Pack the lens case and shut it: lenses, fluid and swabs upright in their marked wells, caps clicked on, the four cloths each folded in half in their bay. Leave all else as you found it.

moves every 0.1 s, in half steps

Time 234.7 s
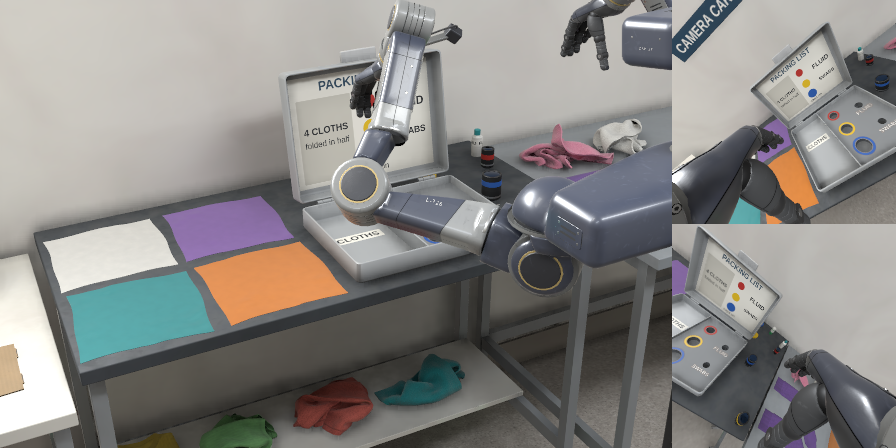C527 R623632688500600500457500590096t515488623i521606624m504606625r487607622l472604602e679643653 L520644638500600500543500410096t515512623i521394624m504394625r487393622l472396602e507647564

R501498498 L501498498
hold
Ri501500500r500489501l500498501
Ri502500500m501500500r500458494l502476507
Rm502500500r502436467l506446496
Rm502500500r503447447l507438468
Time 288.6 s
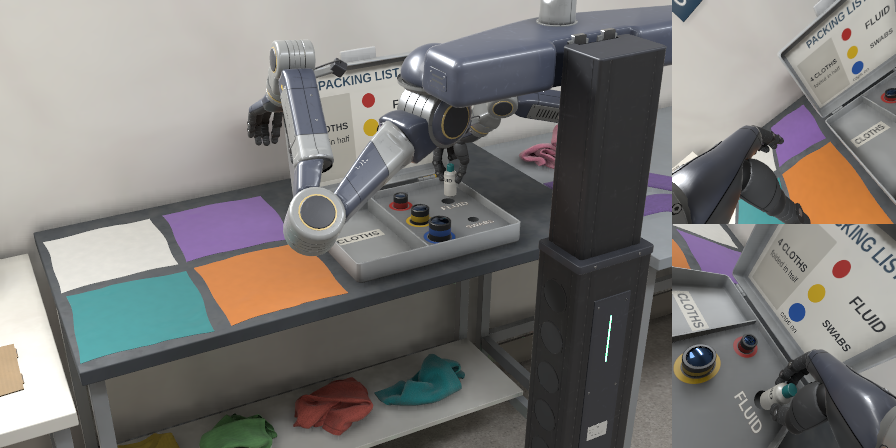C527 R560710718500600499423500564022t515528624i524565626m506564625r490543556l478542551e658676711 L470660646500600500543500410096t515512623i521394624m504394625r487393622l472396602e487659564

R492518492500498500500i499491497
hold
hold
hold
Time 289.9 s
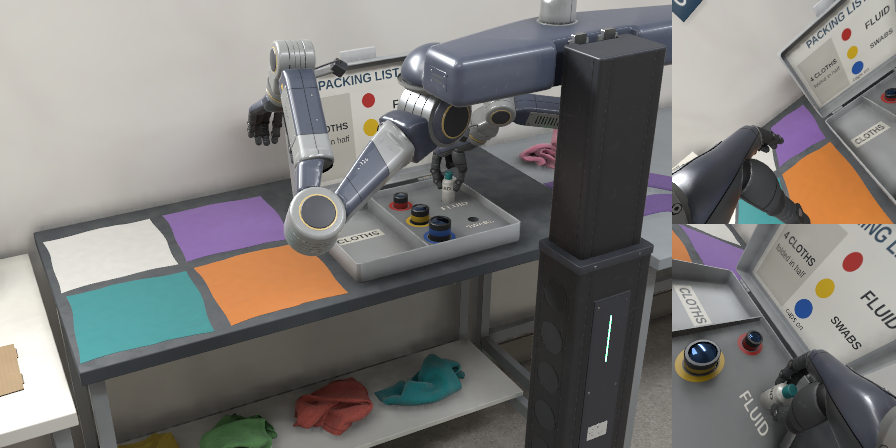C527 R560715718500600500423500563022t515528624i524565626m506564625r490543556l478542551e657678710 L470660646500600500543500410096t515512623i521394624m504394625r487393622l472396602e487659564

R503510499
R503510497
R503510499
R501510498
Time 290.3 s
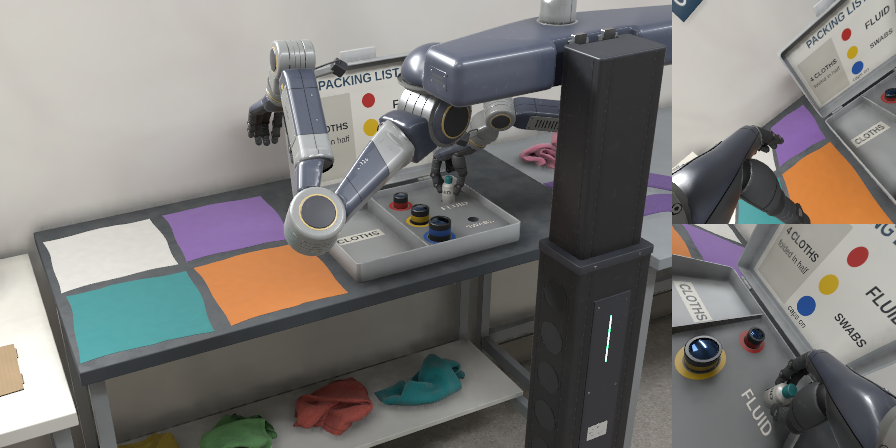C527 R560717718500600500423500563022t515528624i524565626m506564625r490543556l478542551e658679709 L470660646500600500543500410096t515512623i521394624m504394625r487393622l472396602e487659564

R501510498
R503508499
R503508499
R503508499
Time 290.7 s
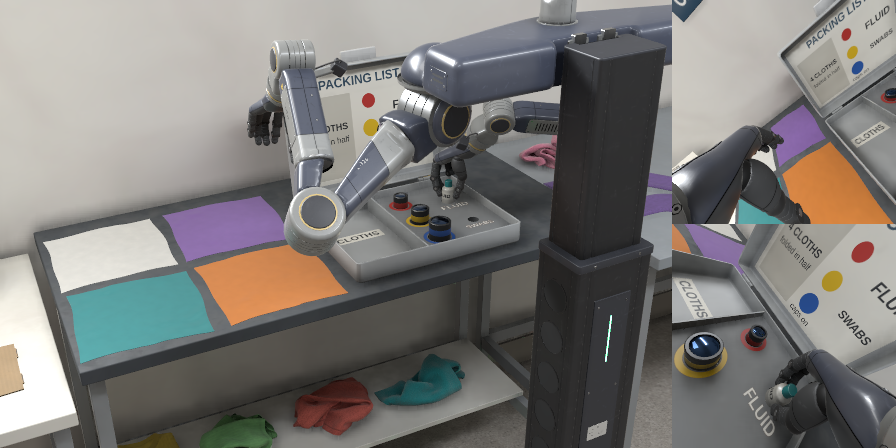C527 R560719718500600500423500563022t515528624i524565626m506564625r490543556l478542551e658679708 L470660646500600500543500410096t515512623i521394624m504394625r487393622l472396602e487659564

R503506499
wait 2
R503500499t501506499i499496499m500498499
R503498499t500499500i500499500m500499500
Rt500498500i500501500m500502500
Rt500497500i500503500m500503500
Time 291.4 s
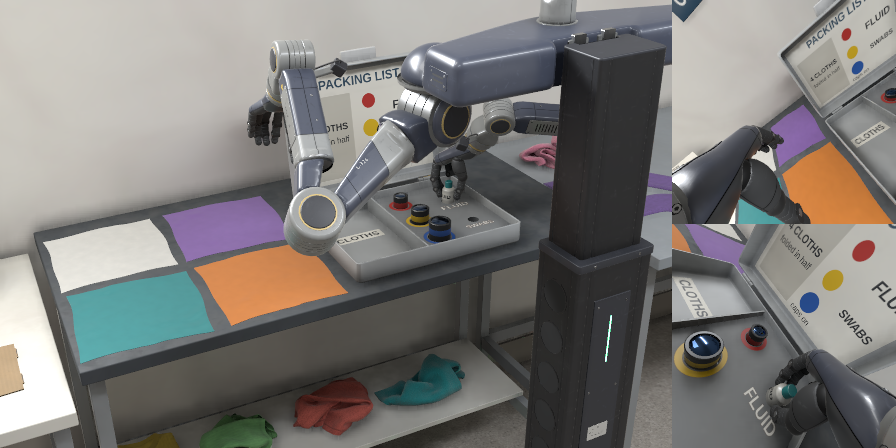C527 R560720718500600500423500563025t515526624i524566626m506565625r490543556l478542551e658680708 L470660646500600500543500410096t515512623i521394624m504394625r487393622l472396602e487659564

Rt500497500i500504500m500504500
Rt500493500i500508500m500509500r500499502l500499501
Ri500508500m500509500r500497503l501497503
Rr500498506l501498505
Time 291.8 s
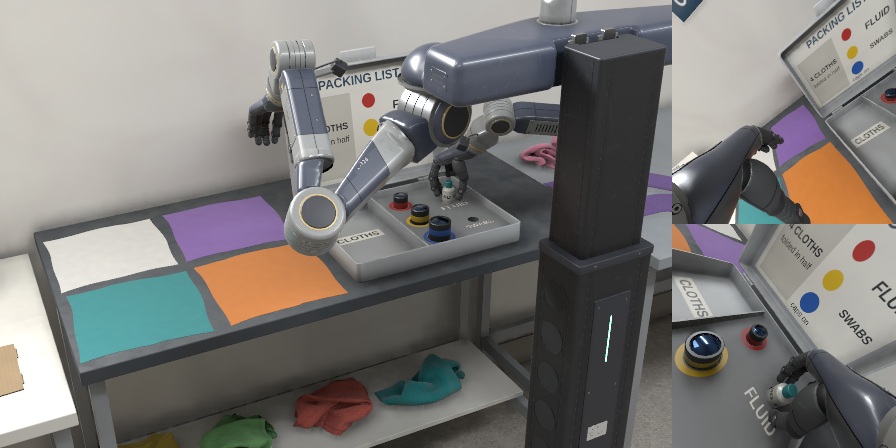C527 R560720718500600500423500563040t515519624i524574626m506574625r490541558l478540553e658680708 L470660646500600500543500410096t515512623i521394624m504394625r487393622l472396602e487659564

Rr500499504
Rr500500503l500500503
Ri499500500r500500502l500501503
Rr500500502
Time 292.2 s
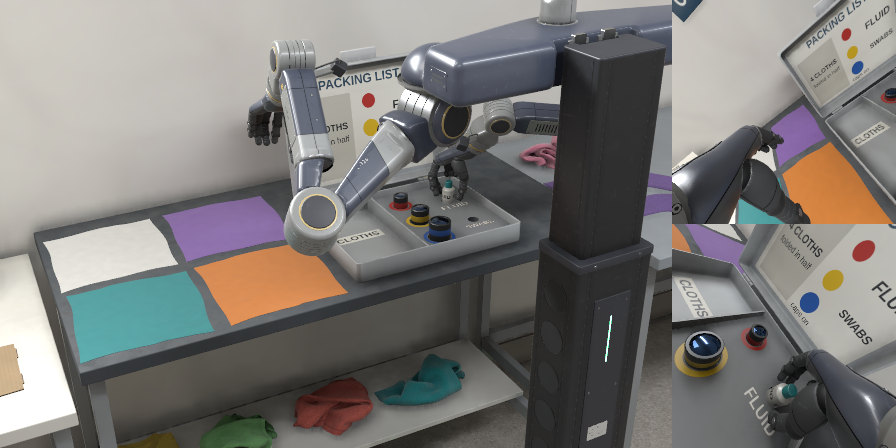C527 R560720718500600500423500563042t515518624i524576626m506575625r490540562l478540557e658680708 L470660646500600500543500410096t515512623i521394624m504394625r487393622l472396602e487659564

Rr500500502l500500502
Rr500500502
Rr500500502l500500501
Rr500500502l501500501
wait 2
R503480499
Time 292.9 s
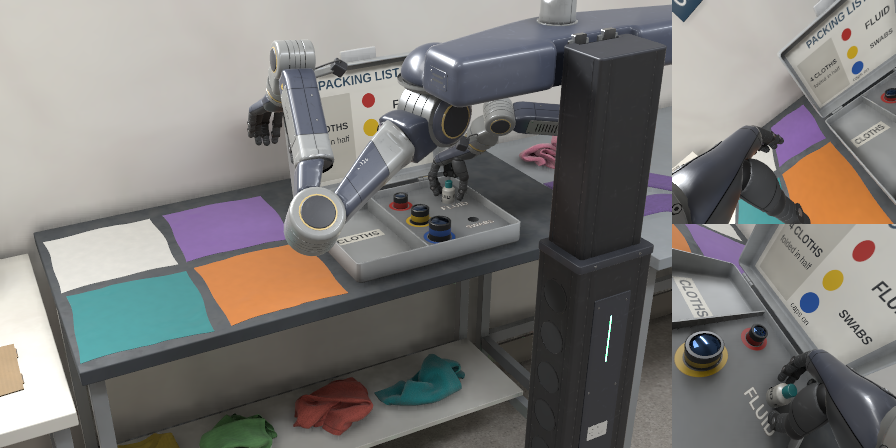C527 R560719718500600499423501564043t515518624i523576626m506575625r490540566l479539559e658680708 L470660646500600500543500410096t515512623i521394624m504394625r487393622l472396602e487659564

R503462499
R503450499e490478524
R504444502
R512450507500498500500
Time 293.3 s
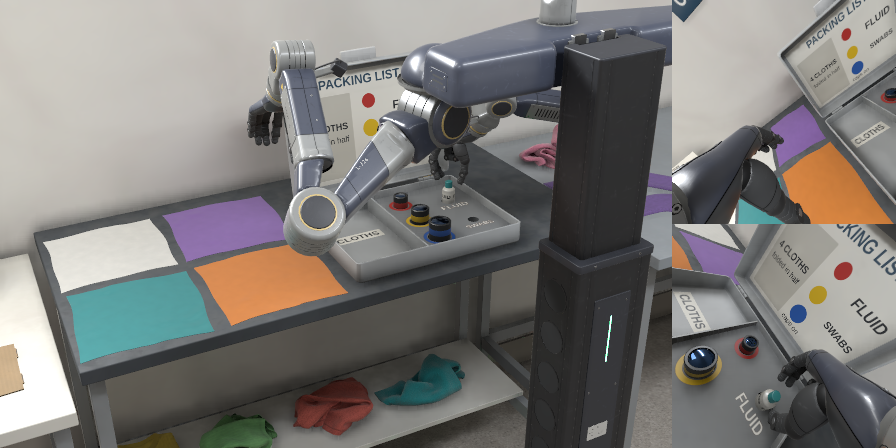C527 R560708719500600500423500563043t515518624i523576626m506575625r490540566l479539559e657676712 L470660646500600500543500410096t515512623i521394624m504394625r487393622l472396602e487659564

R525462517500494500500
R546470535502494501500
R560476547502492501500
R566482554500492500500e568472479
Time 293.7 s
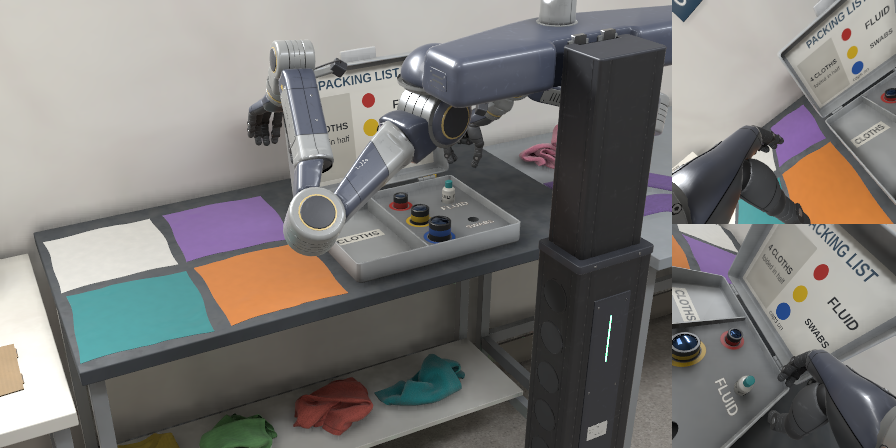C527 R570702727500600501419500559043t515518624i523576626m506575625r490540566l479539559e666672711 L470660646500600500543500410096t515512623i521394624m504394625r487393622l472396602e487659564

R563490557500492500500e561474478
R555496556500492500500e548480479
R548498555500492500500
R542498559500492500500
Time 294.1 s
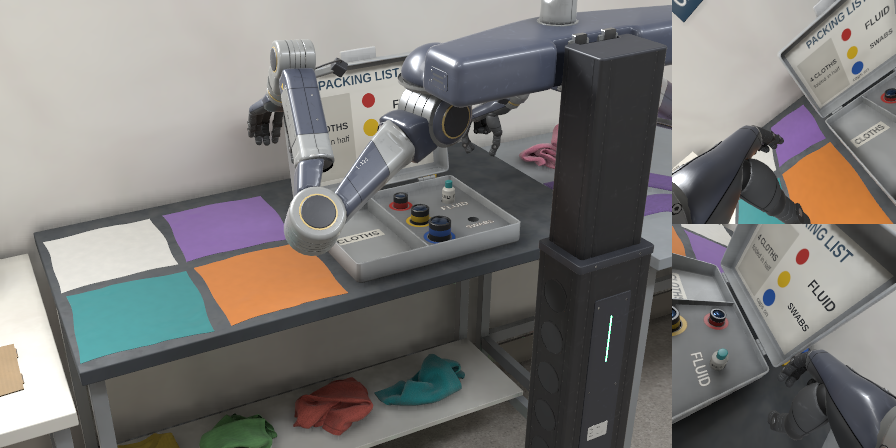C527 R582701740500600500416500554043t515518624i523576626m506575625r490540566l479539559e677667706 L470660646500600500543500410096t515512623i521394624m504394625r487393622l472396602e487659564

R539500562500492500500
R538500564500492500500
R535498565500492500500
R527498559500492500500
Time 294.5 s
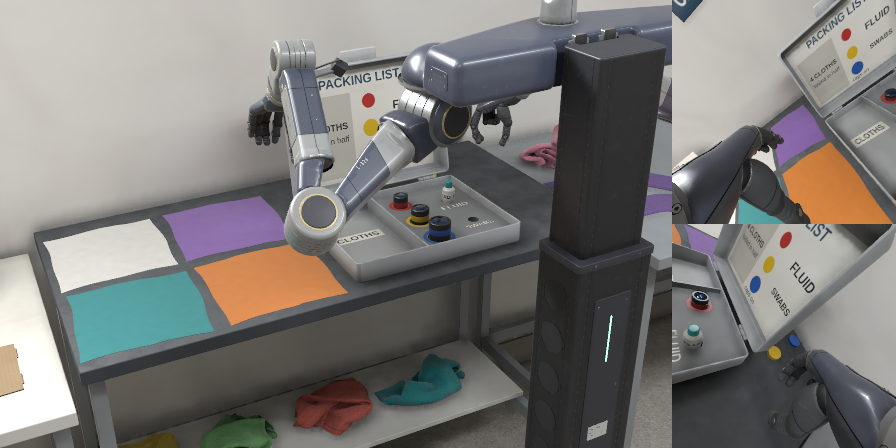C527 R590701755500600500412500548043t515518624i523576626m506575625r490540566l479539559e680664706 L470660646500600500543500410096t515512623i521394624m504394625r487393622l472396602e487659564

R520500550502492501500e497486512
R515500537
R512498523500498500500
R507498509
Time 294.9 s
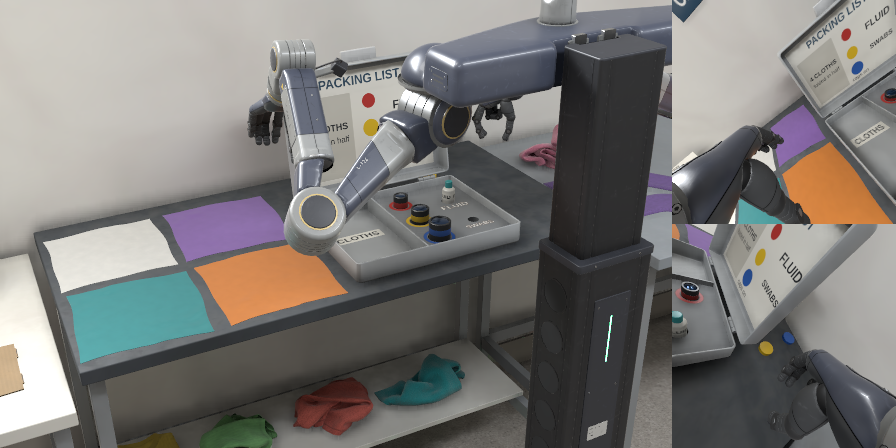C527 R592701762500600500411500545043t515518624i523576626m506575625r490540566l479539559e679662708 L470660646500600500543500410096t515512623i521394624m504394625r487393622l472396602e487659564

hold
R501500498
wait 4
R501500498
hold
hold
hold
B504501500
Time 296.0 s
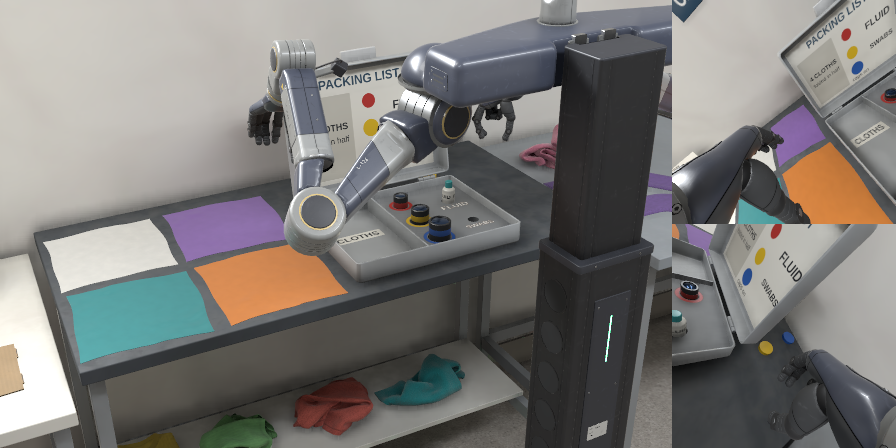C527 R592701762500600500411500545043t515518624i523576626m506575625r490540566l479539559e679662708 L470660646500600500543500410096t515512623i521394624m504394625r487393622l472396602e487659564

B515505500
B528509500
B535511500
B534510500
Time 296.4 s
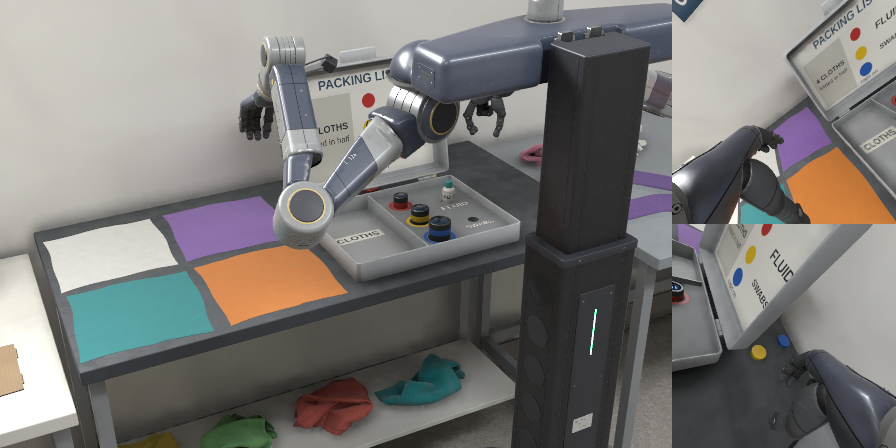C527 R585701770499600500411499545043t515518624i523576626m506575625r490540566l479539559e672662716 L463659653500600500543501410096t515512623i521394624m504394625r487393622l472396602e480659572

B524507500
B510503500
hold
hold
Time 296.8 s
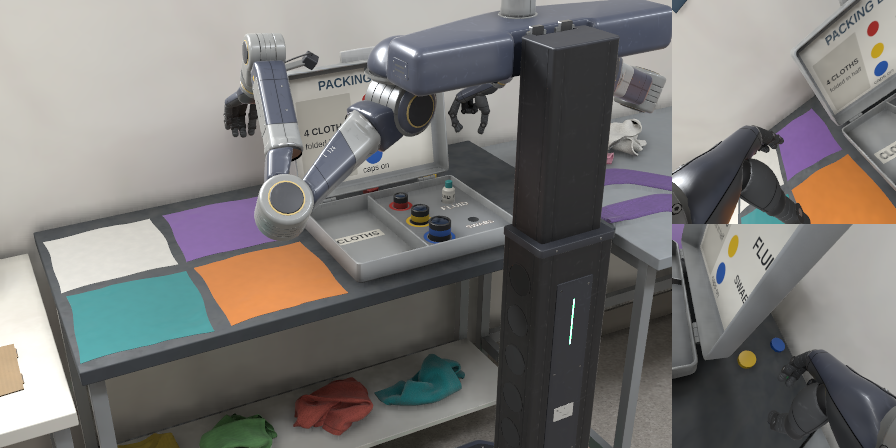C527 R580701776500600500411500545043t515518624i523576626m506575625r490540566l479539559e668662721 L458660659500600500543500410096t515512623i521394624m504394625r487393622l472396602e476660577

hold
hold
hold
hold
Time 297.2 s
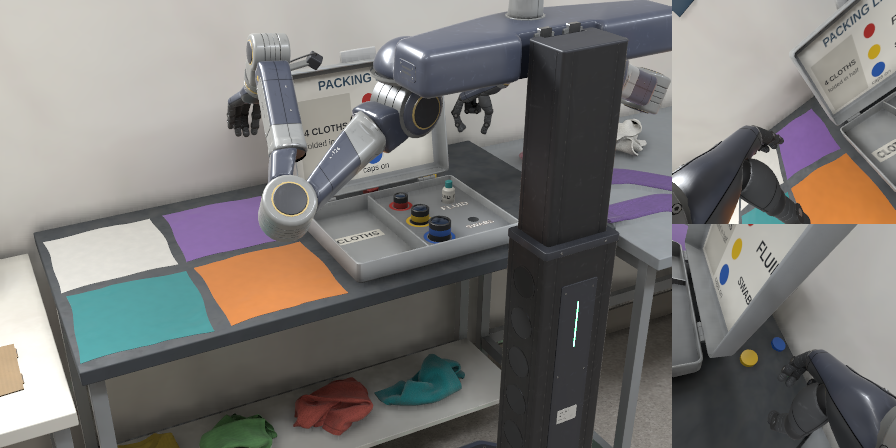C527 R580701775500600500411500545043t515518624i523576626m506575625r490540566l479539559e667662721 L458660659500600500543500410096t515512623i521394624m504394625r487393622l472396602e475659577

hold
hold
hold
R493500510500498500500
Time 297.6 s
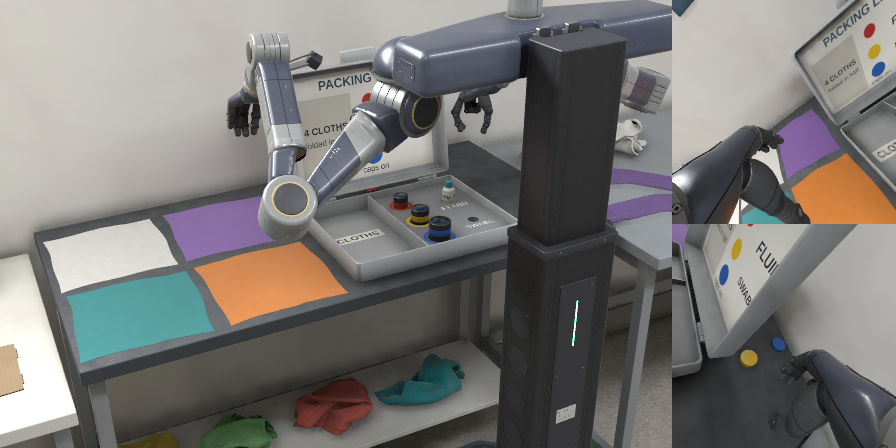C527 R581701775500600500411500545043t515518624i523576626m506575625r490540566l479539559e667662721 L458660658500600500543500410096t515512623i521394624m504394625r487393622l472396602e476659577

R485502526
R478502536500496500500
R473502543500494500500
R470502546500494500500
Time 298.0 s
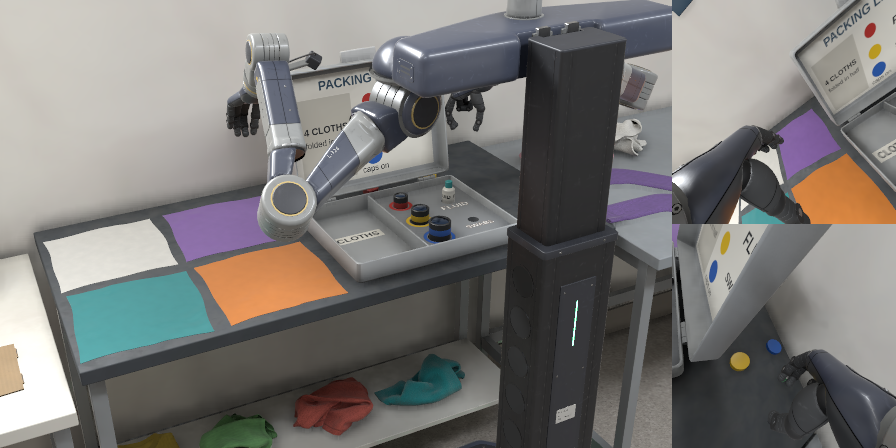C527 R576702783500600499409500542043t515518624i523576626m506575625r490540566l479539559e661661726 L458660659500600500543500410096t515512623i521394624m504394625r487393622l472396602e475659577

R467504547502494501500
R465510546502492501500e449488533
R464512544502492501500e448486530
R465512542502494501500
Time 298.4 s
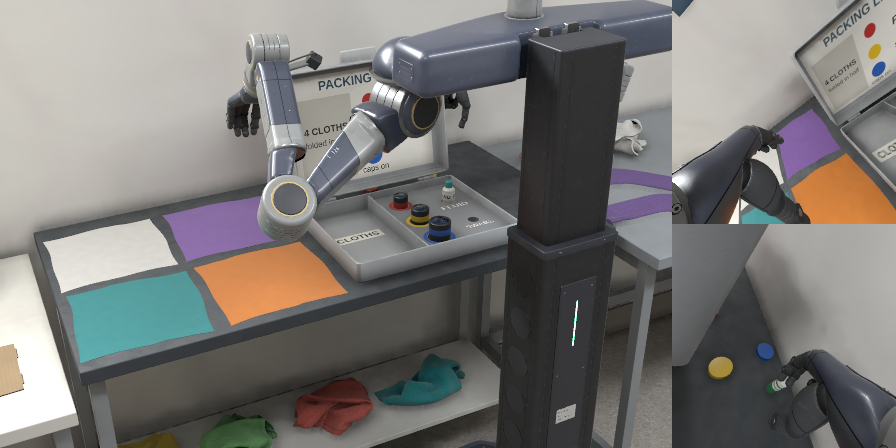C527 R568704793500600500407500537043t515518624i523576626m506575625r490540566l479539559e649658733 L458660659500600500543500410096t515512623i521394624m504394625r487393622l472396602e475659577

R467514538500496500500
R470518531500496500500
R473520523
R480516516502498501500
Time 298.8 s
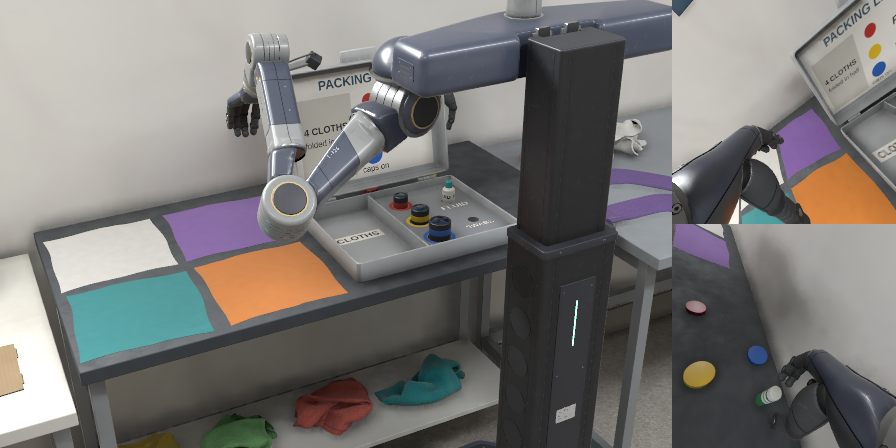C527 R560708801500600499406500534043t515518624i523576626m506575625r490540566l479539559e638658737 L458660659500600500543500410096t515512623i521394624m504394625r487393622l472396602e476659577

R488512508
R495506502
hold
hold
hold
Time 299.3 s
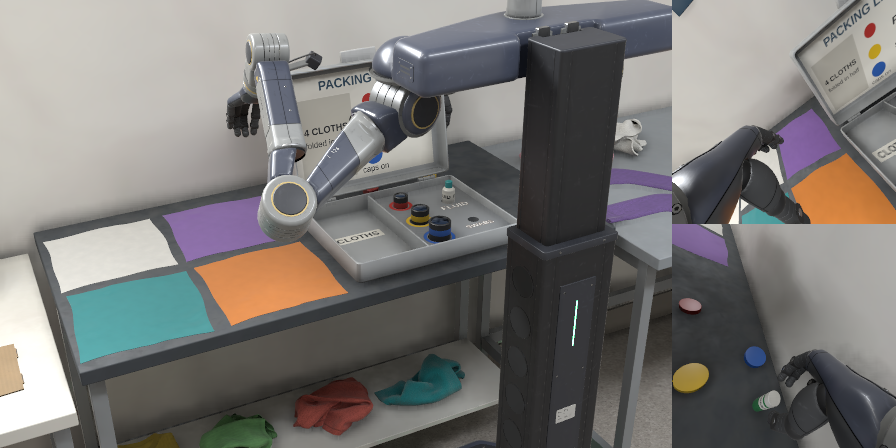C527 R558710802500600500406500534043t515518624i523576626m506575625r490540566l479539559e635658738 L458660659500600500543500410096t515512623i521394624m504394625r487393622l472396602e476659577

hold
R503506499i500499500
R503516499t500501500
R503526499m501499500
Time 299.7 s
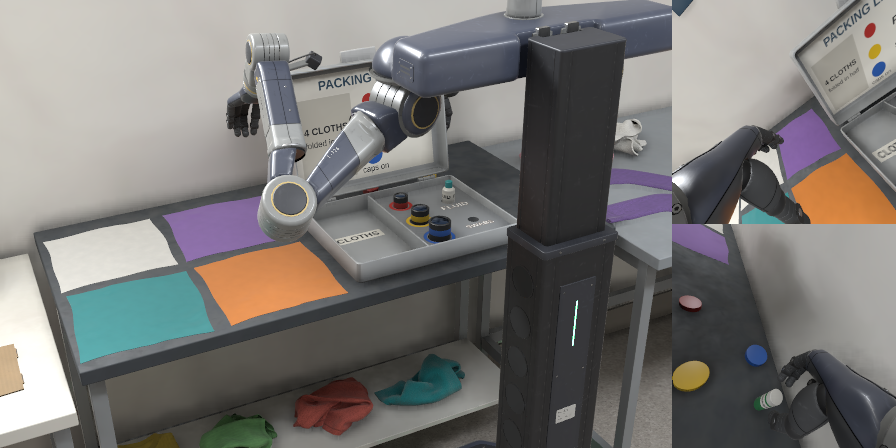C527 R558712802500600500406500534042t515518624i523575626m506575625r490540566l479539559e634659737 L458660659500600500543500410096t515512623i521394624m504394625r487393622l472396602e476659577

R503530499i500499500m501500500
R500530500t501505499i500497499m500498499
R501528498t500501500i500499500m499500500
R501520498t500505500i500497500m500498500
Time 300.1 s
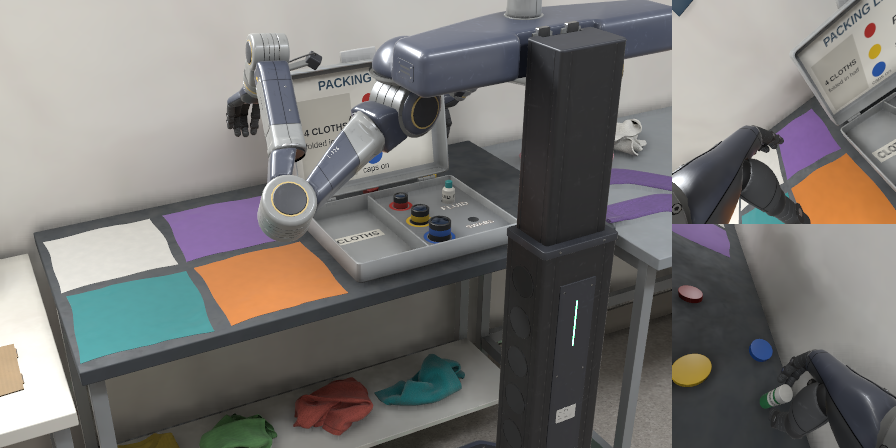C527 R558719802500600500406500534038t515521624i523573625m506574625r490540566l479539559e633662736 L458660659500600500543500410096t515512623i521394624m504394625r487393622l472396602e476659577

R503512499t500499500i501500500
Rt500499500m500499500
Ri500501500
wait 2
Rt500508500i500492500m500492500
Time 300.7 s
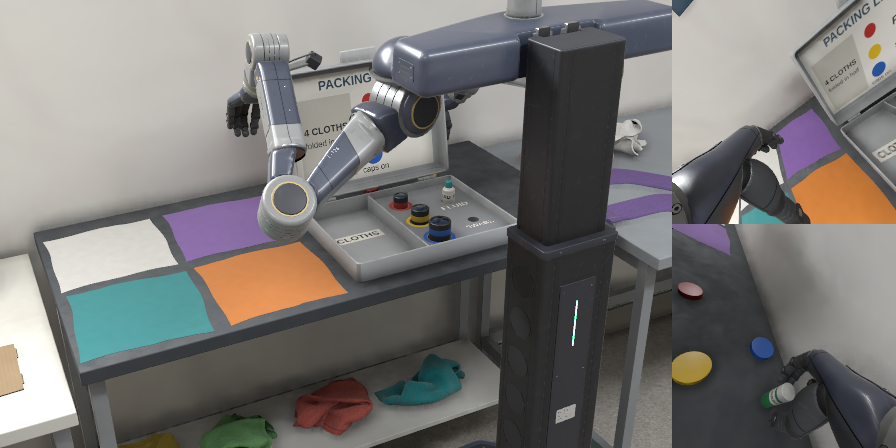C527 R559720802500600500406500534038t515521624i524573625m506573625r490540566l479539559e632663736 L458660659500600500543500410096t515512623i521394624m504394625r487393622l472396602e476659577

Rt500512500i500488500m500489500
Rt500512500i500488500m500488500
Rt500501500i500498500m500499500
Rt501505499i499497499m500499499r500500499l500500499
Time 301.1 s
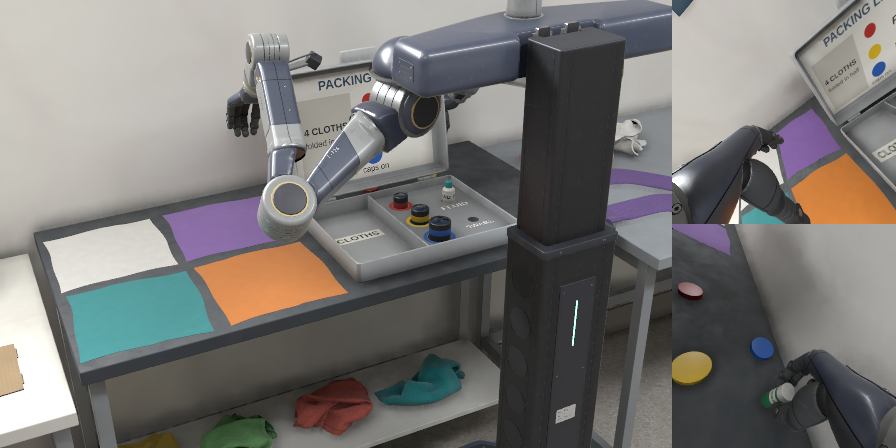C527 R558720802500600500406500534019t515530625i524563626m506562625r490540566l479539559e632663736 L458660659500600500543500410096t515512623i521394624m504394625r487393622l472396602e476659577

Rt501510497i499495498m500498498r500500497l500500497
Rt501512496i499494498m500495498
Rt501511497i499492498m500494499r500500497
Rm500495499r500500497l501501498
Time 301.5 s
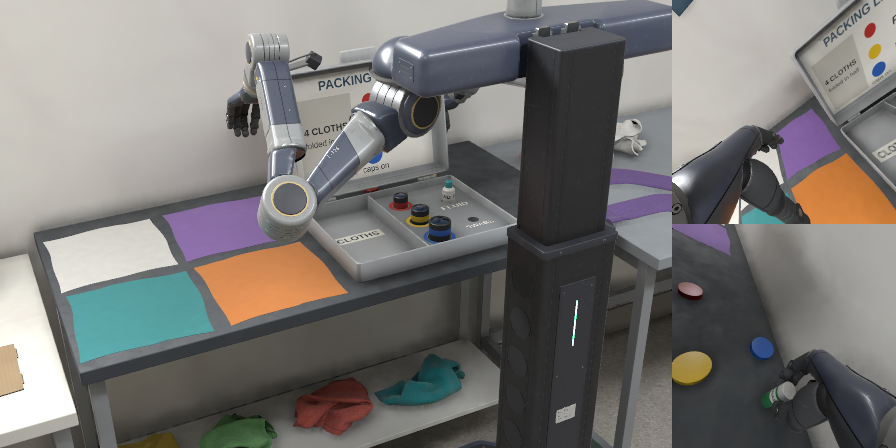C527 R559720802500600500406500534016t515532624i524563625m506562624r490540563l479540557e632663736 L458660659500600500543500410096t515512623i521394624m504394625r487393622l472396602e476659577

Rt501508498i499493498m500496499l501501498
Rt501507498i499495498m500498499r500500497l501501498
Rr500500497l500500498
Rl500500498
